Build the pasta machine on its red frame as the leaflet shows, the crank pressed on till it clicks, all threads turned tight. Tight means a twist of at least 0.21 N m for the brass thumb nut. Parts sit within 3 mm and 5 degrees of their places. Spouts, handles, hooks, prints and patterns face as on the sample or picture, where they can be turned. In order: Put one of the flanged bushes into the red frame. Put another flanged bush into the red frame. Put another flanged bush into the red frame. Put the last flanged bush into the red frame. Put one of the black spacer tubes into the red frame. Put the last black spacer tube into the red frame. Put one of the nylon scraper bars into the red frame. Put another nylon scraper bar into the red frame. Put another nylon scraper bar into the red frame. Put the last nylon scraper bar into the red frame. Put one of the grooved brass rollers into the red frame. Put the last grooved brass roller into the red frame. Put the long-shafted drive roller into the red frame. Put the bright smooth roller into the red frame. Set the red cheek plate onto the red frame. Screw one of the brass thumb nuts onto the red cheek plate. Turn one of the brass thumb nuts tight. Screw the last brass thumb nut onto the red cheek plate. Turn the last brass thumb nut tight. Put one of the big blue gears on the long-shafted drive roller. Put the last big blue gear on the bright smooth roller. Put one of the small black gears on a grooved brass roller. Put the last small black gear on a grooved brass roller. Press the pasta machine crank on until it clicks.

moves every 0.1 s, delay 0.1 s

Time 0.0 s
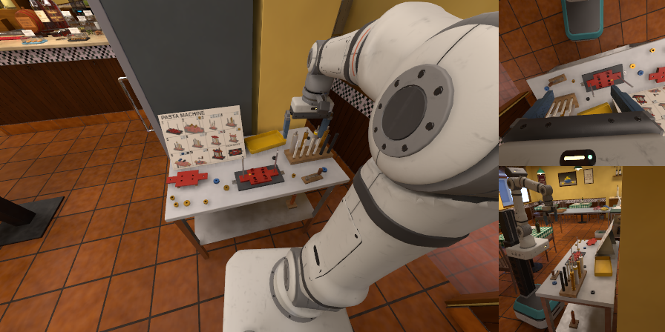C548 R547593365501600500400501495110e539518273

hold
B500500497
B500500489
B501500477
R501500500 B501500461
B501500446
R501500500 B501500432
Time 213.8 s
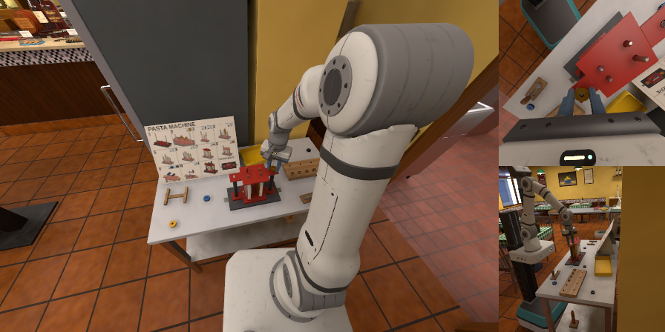C548 R527639366500600500414500550027e535521294

R501500501500555500500
R501500501500547500500
R500500500500536500490
R500500500500521499490
hold
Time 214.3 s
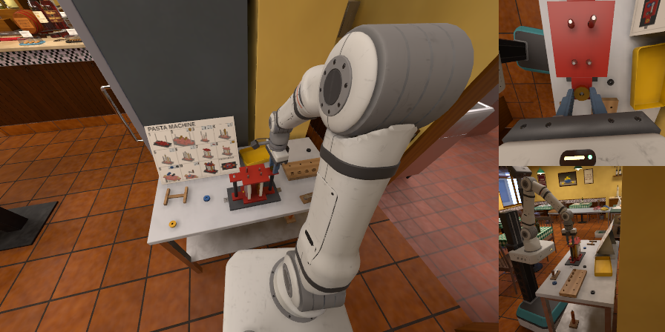C548 R527639366500600500473500596029e535521294

hold
hold
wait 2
R499500500500506501500
R499500500500512501500
R500500501500516500500
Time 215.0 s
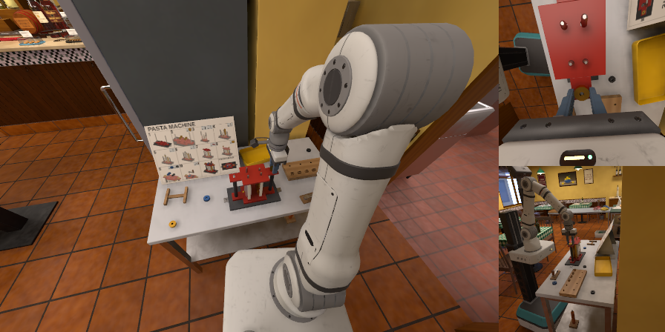C548 R527639366500600500482500598028e535521294

R500500501500515500500
R500500501500509500500
R500500501500503500504
hold
hold
hold
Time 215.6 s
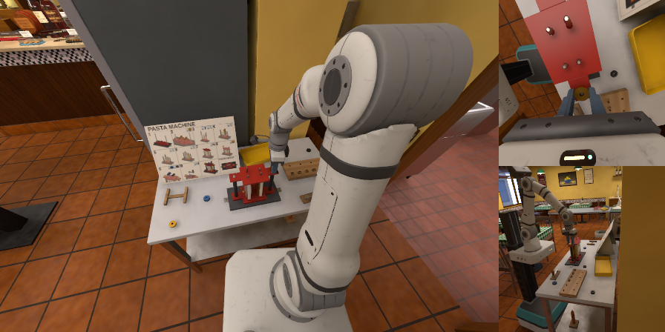C548 R527639366500600500498500600027e535521295

hold
R500500501500506500500
R500500501500512500500
R500500501500516500500
R500500501501517500500
R500500501501512500500
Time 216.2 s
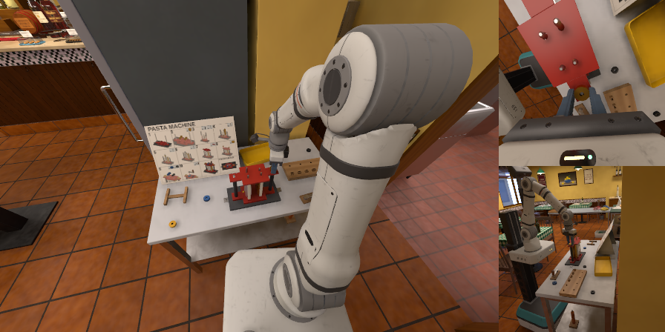C548 R527639366500600500515500599028e535521294

hold
hold
R500500501500501500510
hold
hold
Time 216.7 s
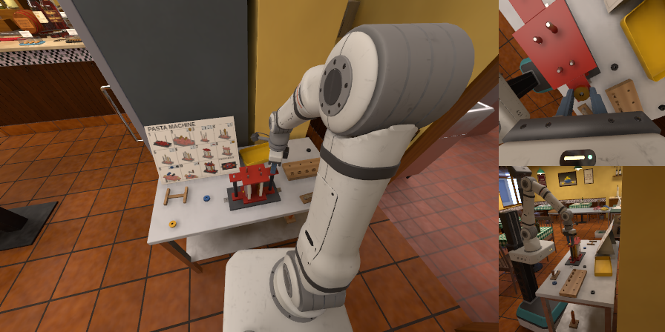C548 R527639366500600500519500598038e535521294

R500500500500501500500
R500498499
R499489499
R498480499500499500512
R493478498500495500500
